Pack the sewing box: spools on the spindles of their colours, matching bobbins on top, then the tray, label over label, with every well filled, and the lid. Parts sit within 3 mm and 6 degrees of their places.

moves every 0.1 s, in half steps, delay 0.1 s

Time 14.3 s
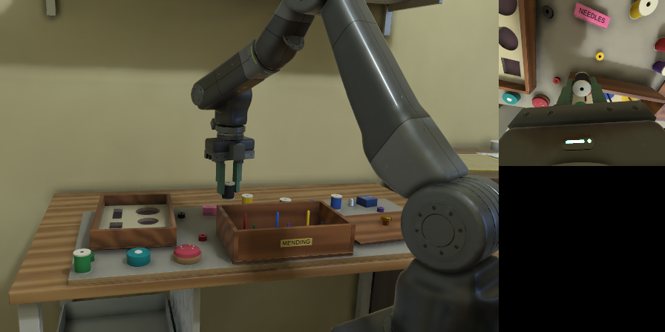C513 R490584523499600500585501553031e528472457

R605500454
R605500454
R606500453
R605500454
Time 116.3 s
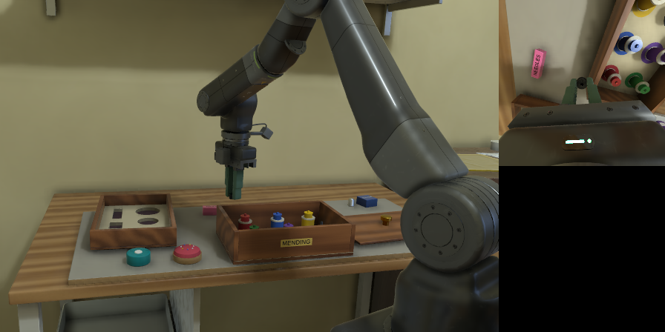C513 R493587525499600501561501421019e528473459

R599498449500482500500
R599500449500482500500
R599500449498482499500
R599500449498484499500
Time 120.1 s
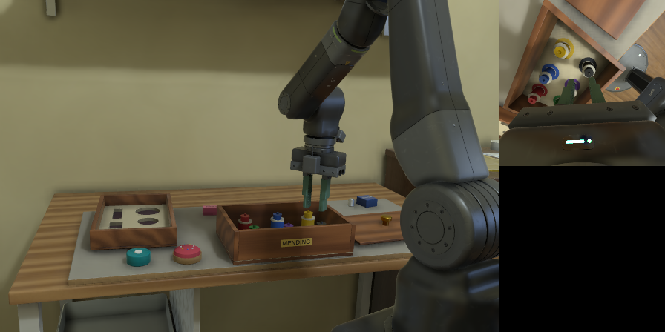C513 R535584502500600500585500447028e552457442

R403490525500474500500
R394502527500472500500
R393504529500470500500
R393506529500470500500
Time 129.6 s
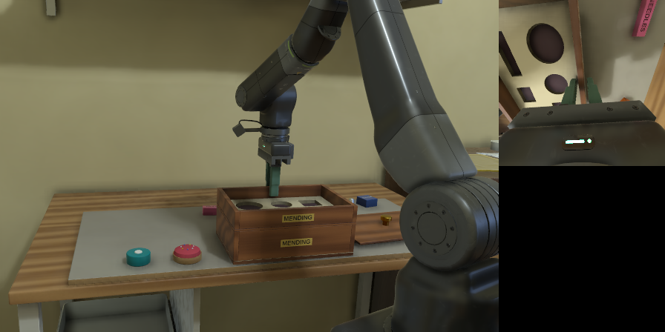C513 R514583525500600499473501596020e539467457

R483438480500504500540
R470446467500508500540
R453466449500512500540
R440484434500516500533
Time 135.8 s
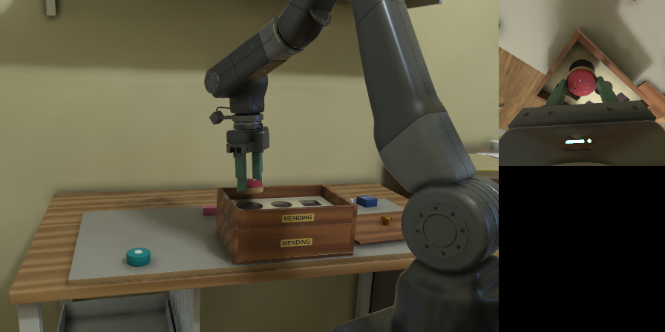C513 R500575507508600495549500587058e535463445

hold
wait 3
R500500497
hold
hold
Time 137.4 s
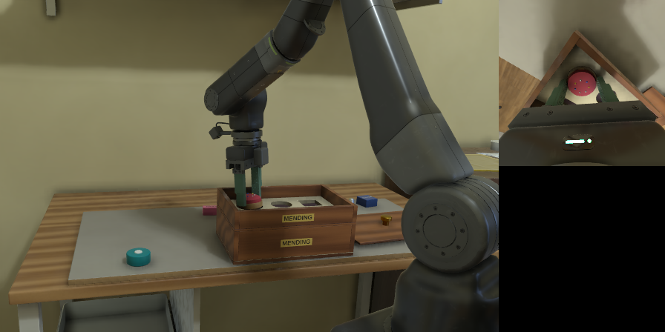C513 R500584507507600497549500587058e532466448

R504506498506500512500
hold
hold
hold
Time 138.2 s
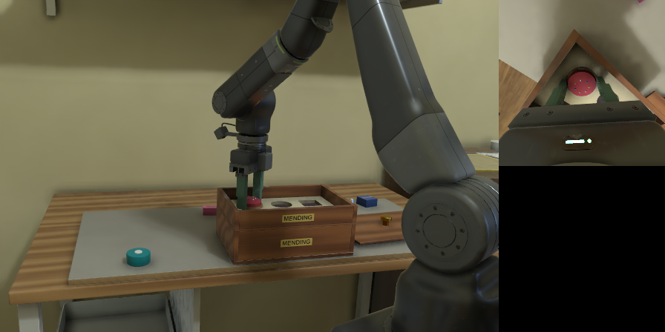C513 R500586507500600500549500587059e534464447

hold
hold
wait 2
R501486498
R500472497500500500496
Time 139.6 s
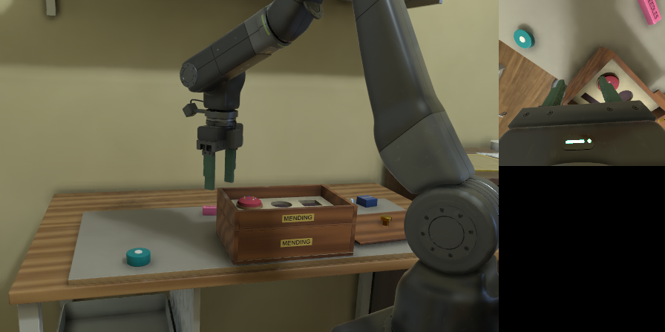C513 R481573495500600501549499587066e533461438

R414540445
R415548446
R415554446
R420554447
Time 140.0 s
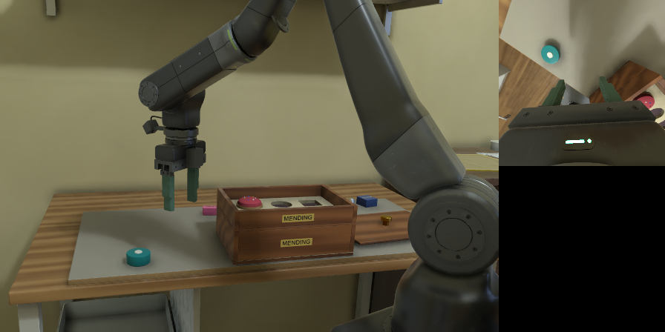C513 R462582484500600501549499587066e520467436

R428548453
R440540460
R458528473
R473518482
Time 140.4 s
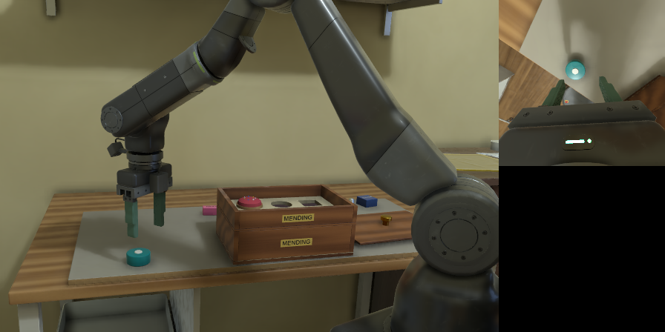C513 R447592474500600501549499587066e508475433

hold
R498500496
hold
hold
hold
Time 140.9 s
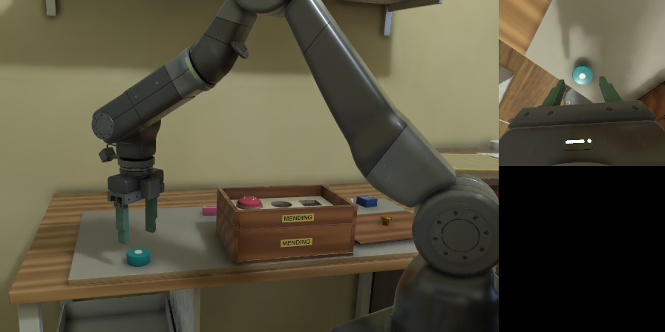C513 R444594473500600500549500587066e505477433

hold
R504498501
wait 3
R503512500
R503528502
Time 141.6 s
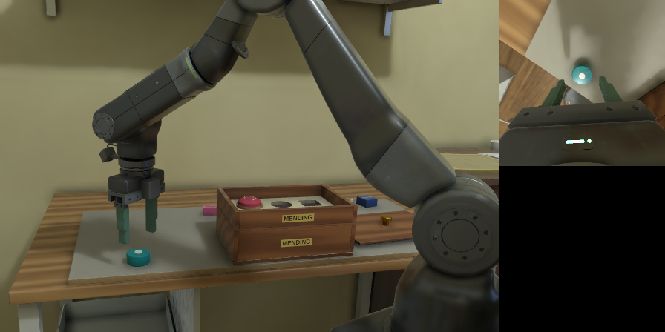C513 R445594473500600500549500587066e505477433

R503540502
R503542500
R504534498
R503522500500500500476
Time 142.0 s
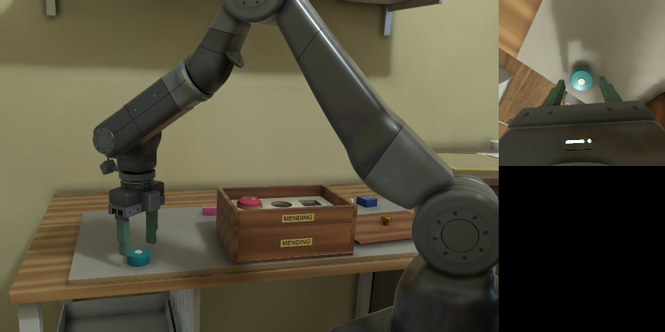C513 R445602473500600500549500587066e501480434

R503510500
hold
hold
hold
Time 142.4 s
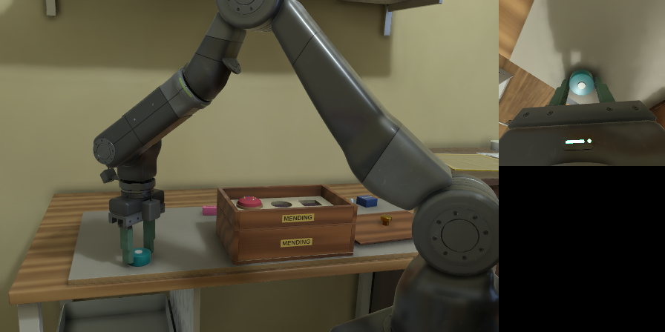C513 R445605473500600500549500587046e500482435

hold
R503498500500500500495
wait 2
R506488502500500500490
R512476504
R526458512
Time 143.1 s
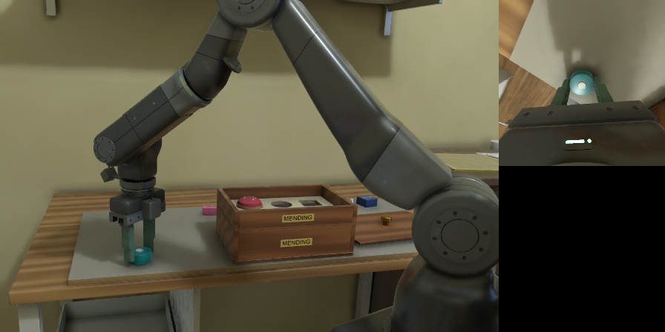C513 R445604474500600500549500587046e500482435

R541444521498500499500
R558432529
R570426533
R577422538498500496500
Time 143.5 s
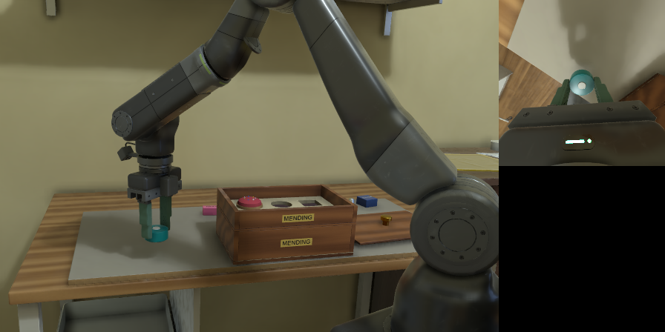C513 R455592478501600500549500587046e509474435

R580426540
R583438546498500496500
R589450545498500496500
R595466547
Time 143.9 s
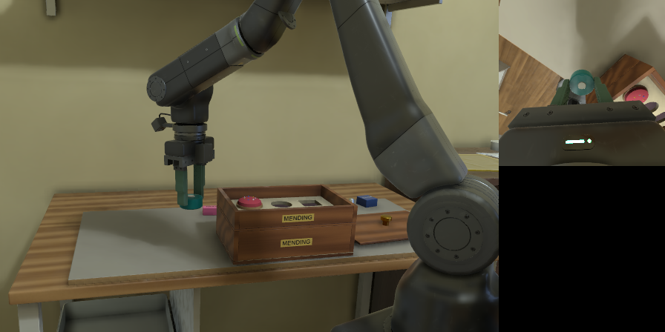C513 R472577488503600498549500587046e523466436

R598478549498500496500
R603490553499500494500
R602496555499500494500
R603502553
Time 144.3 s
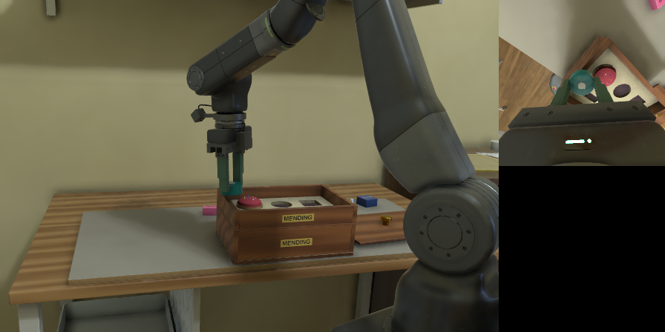C513 R493574498506600497549500587046e533462439

R601504552498500496500
R591504546
R575502540501500496500
R554502528501500496500
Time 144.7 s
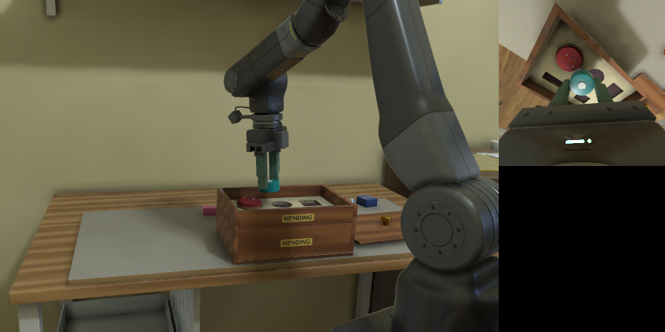C513 R513575509508600495549501587046e541461445

R535500517
R517500508
hold
hold
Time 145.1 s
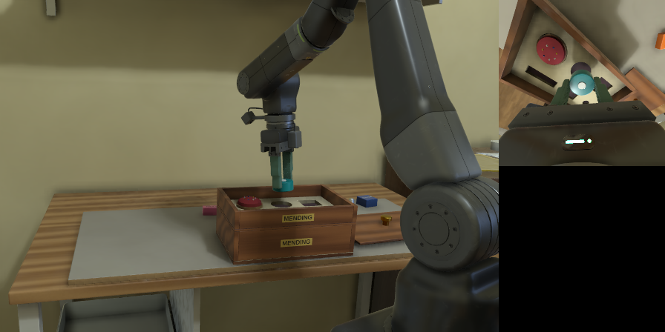C513 R519575512509599495549500587046e543461447

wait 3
R500498497
hold
R501498496
hold
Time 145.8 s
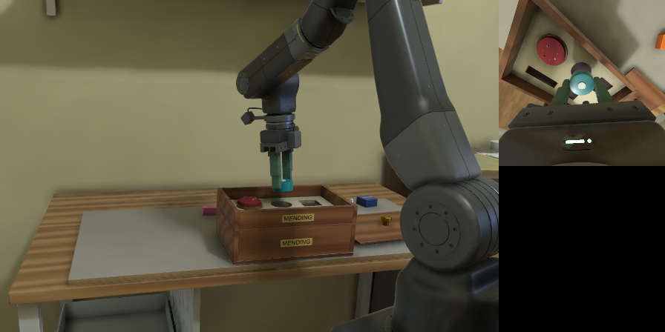C513 R519575512509599495549500587046e543461447

hold
R501512498
R501526498
R501534498
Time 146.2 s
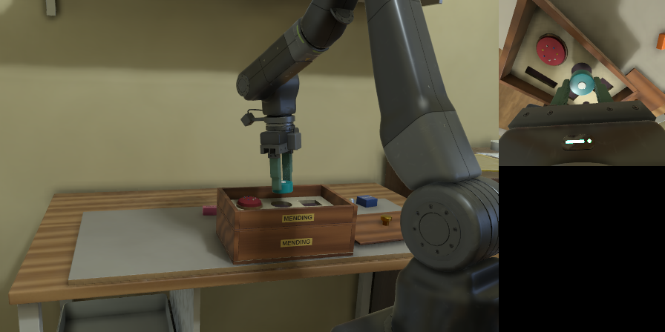C513 R519577512509599495549500587046e543461447

R501532498
R500526497
R498520499502500504500
R501516498506500512500
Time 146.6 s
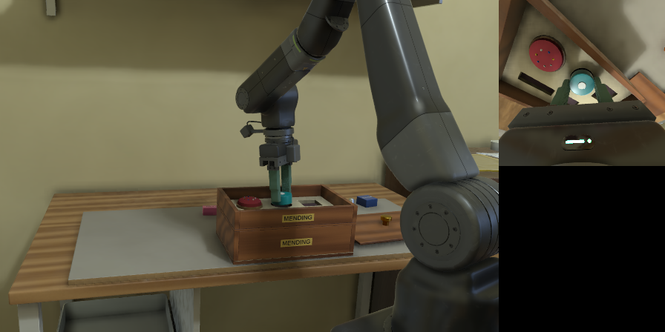C513 R518583512509599495549500587046e540464451

R504512498510500517500
R504504498508502513500
R501500498
hold
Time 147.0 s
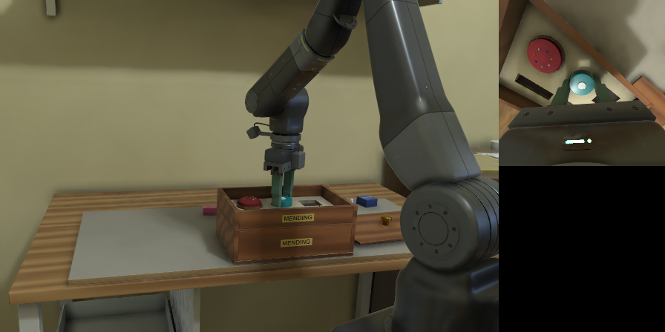C513 R519586512500600500550500587046e542462450

hold
R501498498500498500512
hold
hold
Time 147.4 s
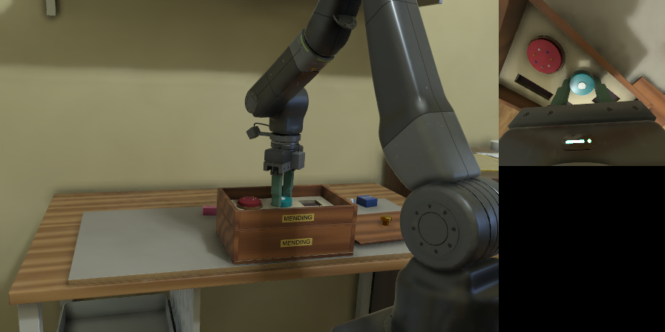C513 R519586512500600500549500587046e542462450

hold
hold
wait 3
R500488497
R503474500500500500480
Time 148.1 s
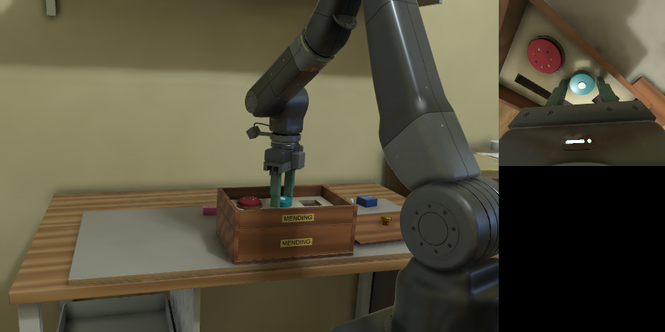C513 R519586512500600500549500587058e542462450

R510460507
R517452520500498500500
R532452537500494500500
R545458554500490500500
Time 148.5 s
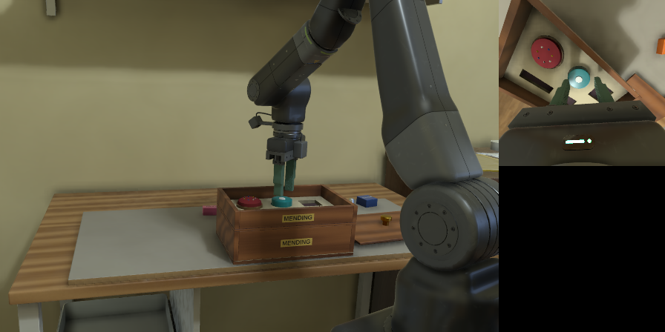C513 R520578514500600500548500587038e545461447

R558476569500488500500
R567492581500488500500
R572502587500486500500
R572506587500486500500
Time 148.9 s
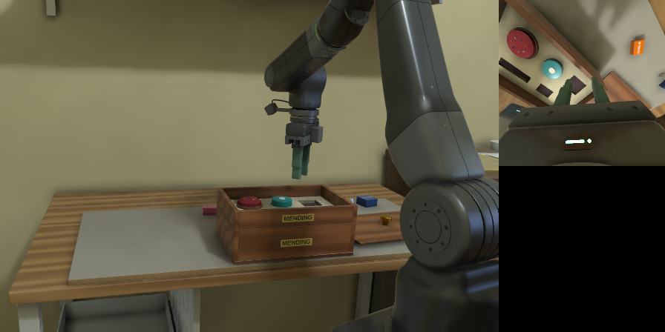C513 R532573528500600500541500591038e550462454

R570512586501486498500
R569518585503486500500
R568528582503486500500
R567534584503488500500
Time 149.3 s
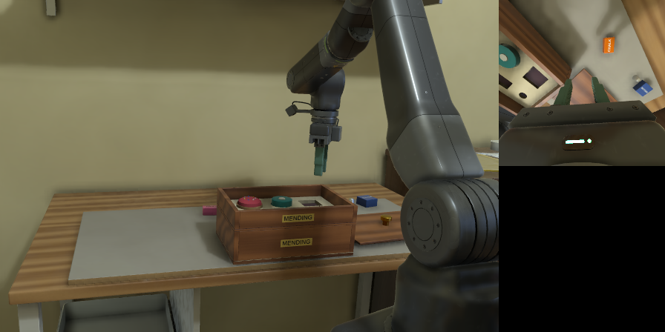C513 R547575547500600499531501595038e554470468

R566540582500488500500
R565542580500486500500
R565542580501486498500
R562540577503488500500
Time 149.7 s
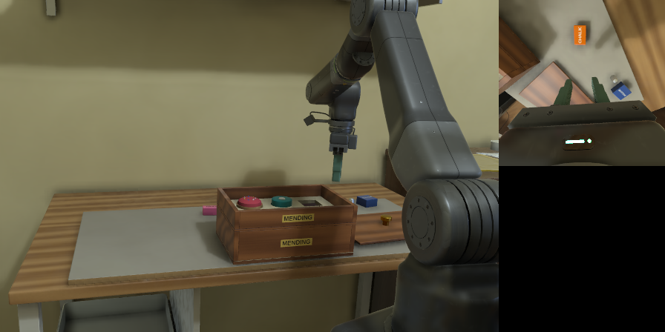C513 R561584565500600499522501598038e559482483

R554536568503490500500
R546530555501492498500
R531520539501494498500
R520512523502496501500
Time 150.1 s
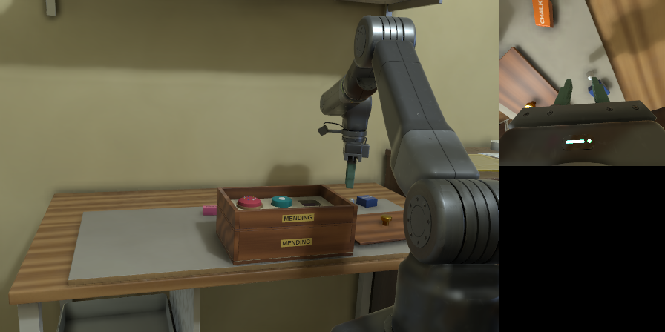C513 R573592580500600500514500599038e564495495

R508502509
hold
R500498497
hold
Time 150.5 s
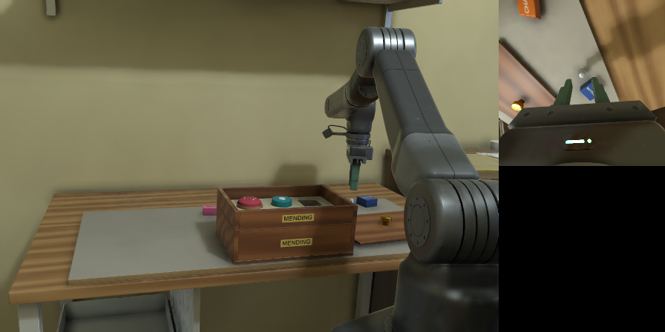C513 R576594583500600500512500599038e566499498

hold
hold
R498498499
R497496498
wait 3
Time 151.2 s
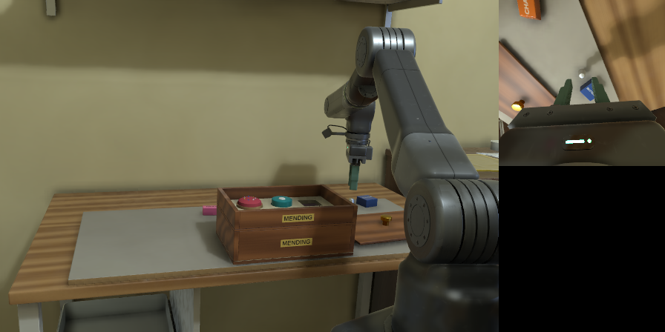C513 R576594583500600500512500599038e566499498

R500514497
R500530497
R498542499
R498540499
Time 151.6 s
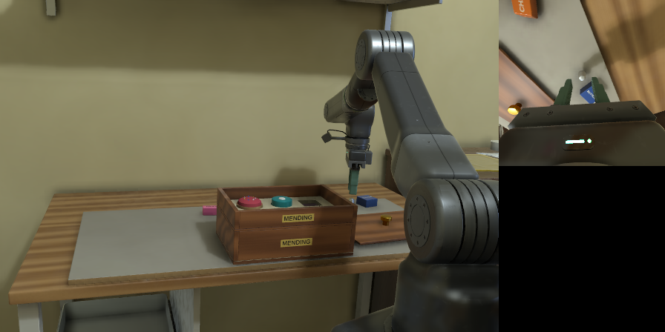C513 R576598583500600500512500599038e566500499

R500532497
R500520497
R500508497
R500502497
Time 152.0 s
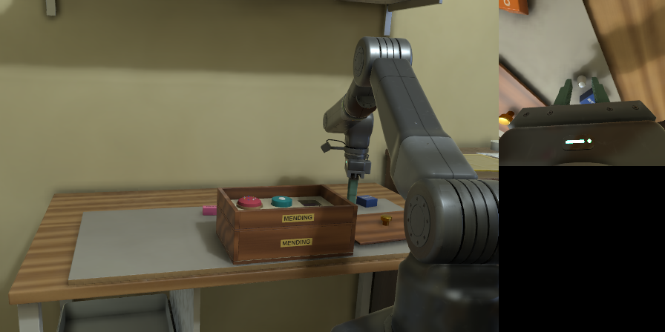C513 R576605583500600500512500599038e565504501

hold
R501498498500500500475
hold
R500500497
hold
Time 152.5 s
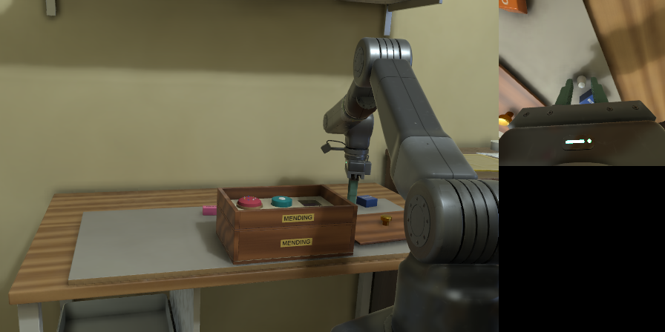C513 R576605583500600500512500599023e566504501

hold
hold
R500498497500500500495
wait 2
R496488492500500500490
R494474485498502499500
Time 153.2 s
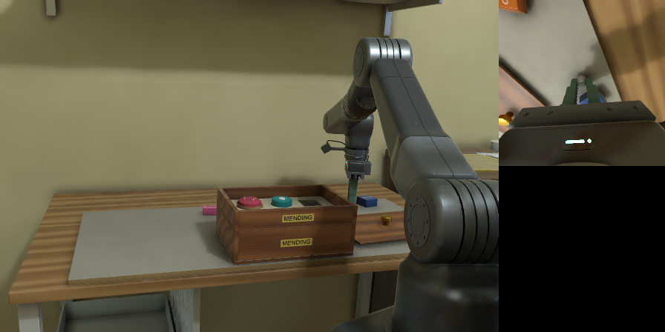C513 R576605583500600500512500599016e565504501

R487454468500506497500
R480442447500510497500
R471436425498512496500
R466436412497514498500
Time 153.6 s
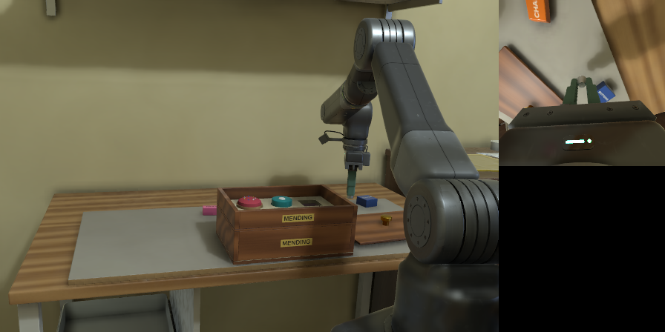C513 R572595575501600500517500598016e564495495

R464440405498516496500
R464444402496518495500
R462446401496518495500
R462448401495518496500
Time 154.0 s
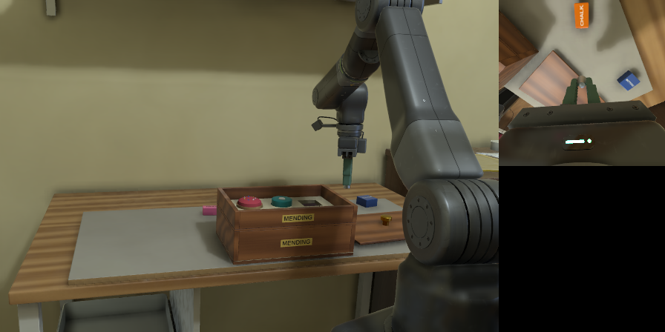C513 R565583556504600498529501596016e560478480

R462456398496516495500
R462466398496518495500
R460476394496518495500
R459486391496518495500
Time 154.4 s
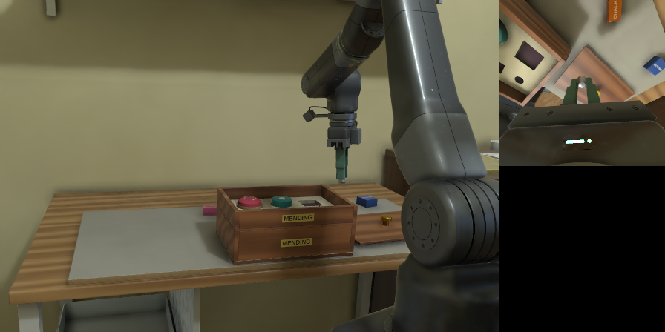C513 R557575535507600495542501591016e557466463

R459494391498520496500
R458500393498520496500
R462502398498518496500
R468506410498516496500
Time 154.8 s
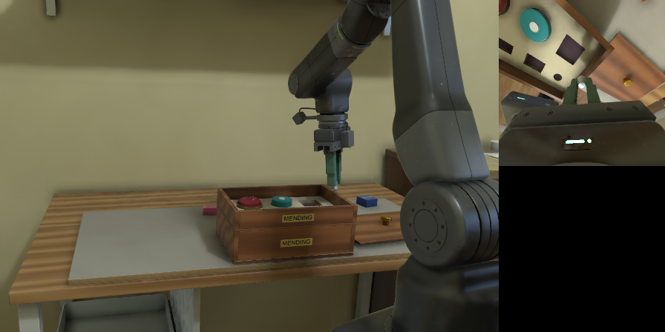C513 R548574512510599493554501584016e555458447

R477506435498512496500
R484504458
R492502481498502499500
R498500493
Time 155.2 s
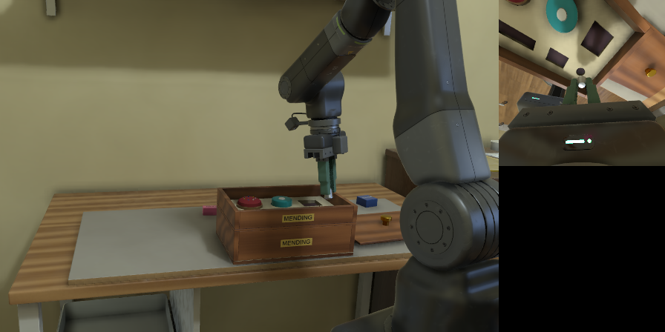C513 R543575500512599491560500580016e555455439

hold
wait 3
R503500500
hold
hold
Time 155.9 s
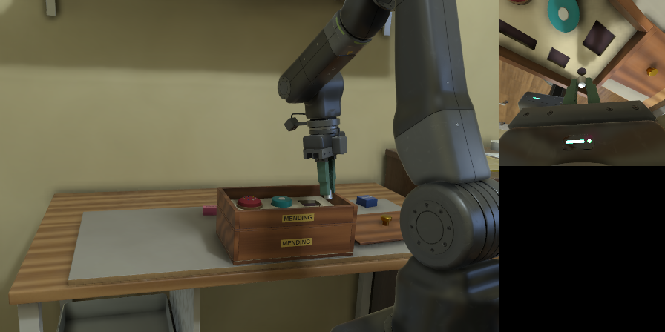C513 R543575500512599491560500580016e554455439

R501500498
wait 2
R501512498
R500524497502502501500
R498532499
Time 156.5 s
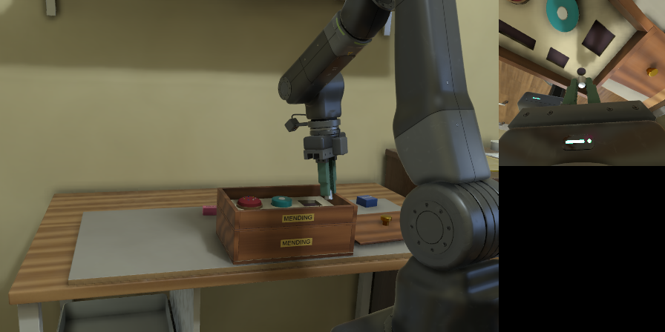C513 R543576500512599491560500580016e554456439

R500532500
R501528498
R501520498502500504500
R501514498510500513500
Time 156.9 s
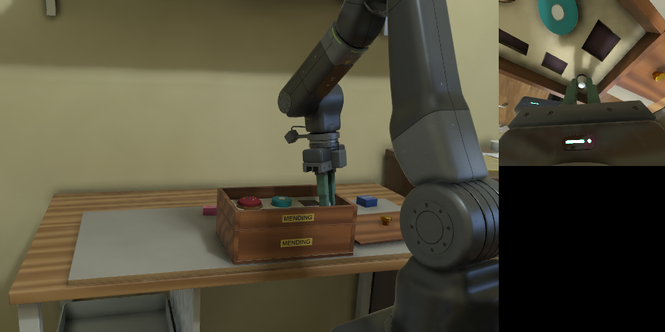C513 R543583500512599491561500580016e552457443

R501510498517500523500
R502504497514500518500
hold
hold
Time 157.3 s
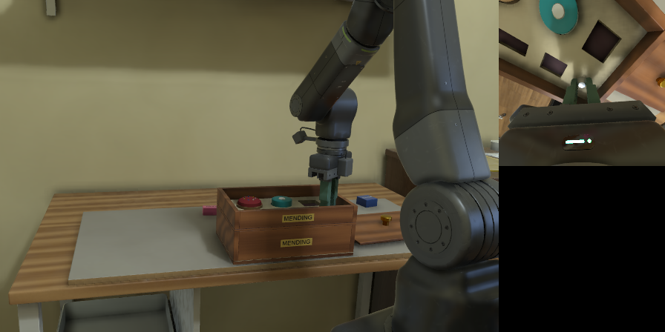C513 R543586499500600500561500580016e555456441

hold
hold
R501500498500500500514
hold
hold
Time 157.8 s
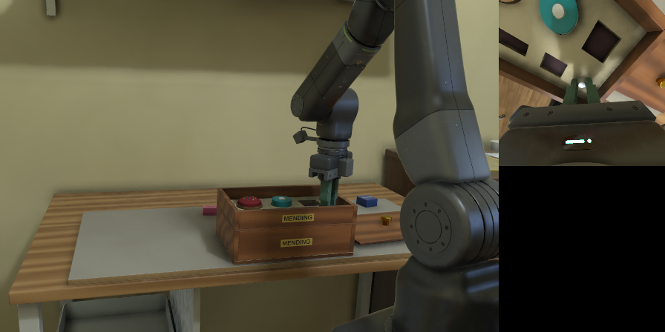C513 R543586500500600500560500580016e555456441

hold
hold
hold
R500488497
R500474500
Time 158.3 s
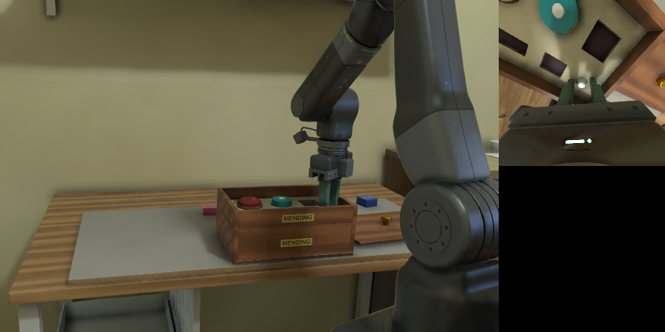C513 R543586499500600500561500580030e555456441

R504456505
R509446514500502500532
R519446532500504500500
R527454551500508500500
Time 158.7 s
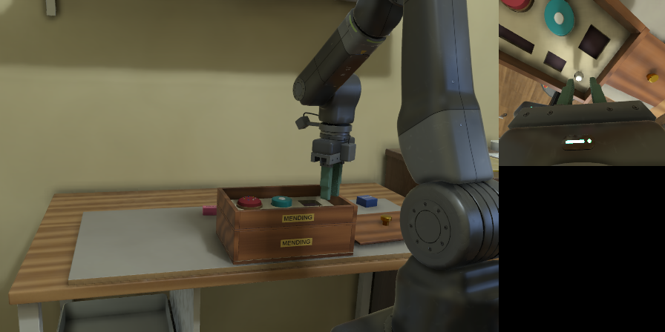C513 R545576502500600500561500579030e558454436

R536472572500510500500
R545490587500512500500
R549504595500512500500
R550512596500514500500
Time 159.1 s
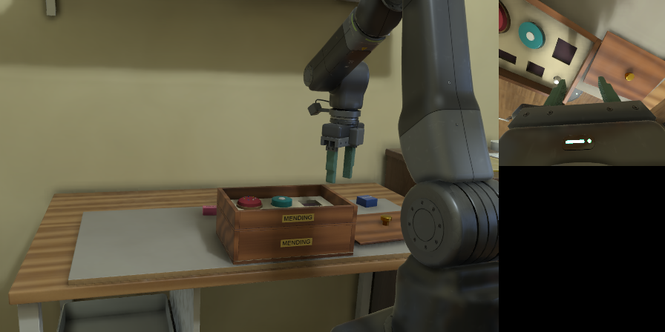C513 R553571518500600500567500574062e560456442

R550518596501514498500
R549522595501514498500
R547528593503514500500
R548532592503512500500
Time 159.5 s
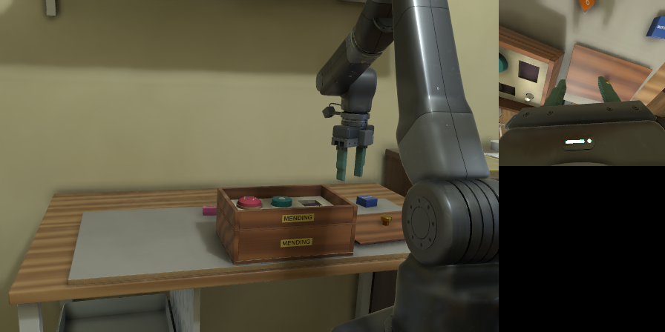C513 R563576539500600500574500567062e561463460

R548534592500512500500
R547534591500514500500
R547534591503514500500
R547532591503512500500
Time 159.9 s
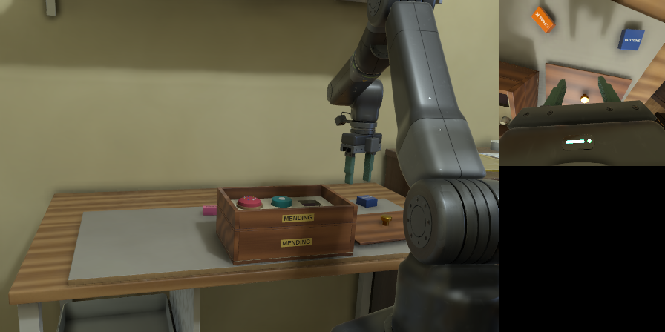C513 R574583559500600499581501559062e565475477

R547532591501512498500
R545532589501514498500
R539530577502512501500
R534524564502510501500
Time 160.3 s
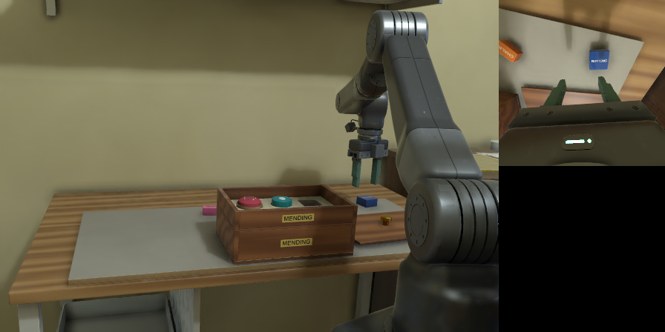C513 R584591578500600500586500551062e569491493

R525514544
R512508527501504498500
R504502511
R502500501
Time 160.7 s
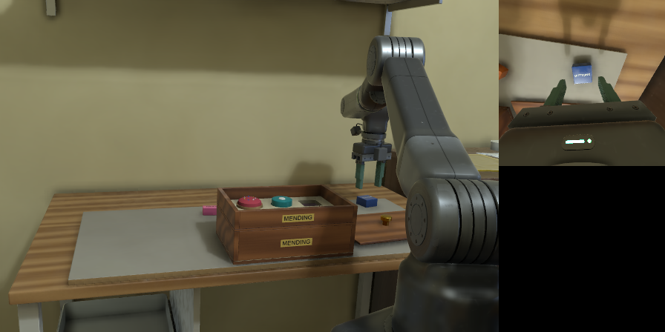C513 R588594587500600500588500548062e572503501

hold
hold
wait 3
R497496498
hold
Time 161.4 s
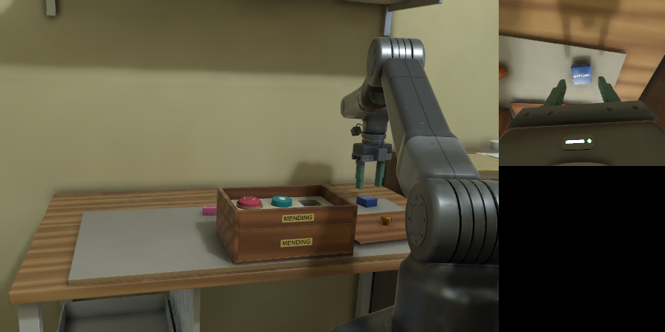C513 R588594587500600500588500548062e572504501

hold
hold
R500512497
R500530497
